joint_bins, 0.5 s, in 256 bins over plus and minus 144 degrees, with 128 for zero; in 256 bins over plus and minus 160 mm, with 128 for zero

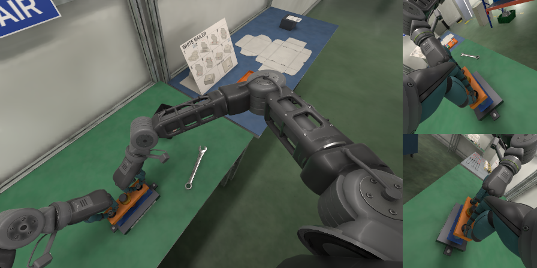R joints 78 43 -92 103 98 -49 -32, 485 -55 119, 0 0 -100, 9 100 0, 3, tips 15 33 124, 16 60 125, 7 43 65, -10 41 57. L joints 77 40 -90 97 106 -57 -51, 485 53 119, 1 1 -100, 15 99 1, 4, tips 15 -32 124, 16 -59 125, 7 -44 64, -10 -41 57. Torso joints 400. Base. Camera 204 -55 702, 35 -43 -83, -78 -63 0

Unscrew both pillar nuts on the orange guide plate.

127 118 132 113 141 106 89 0 128 129 128 128 128 128 128 129 127 128 129 127 127 133 127 141 95 135 184 0 128 128 128 128 128 128 128 127 127 128 126 127 126 128 128 128
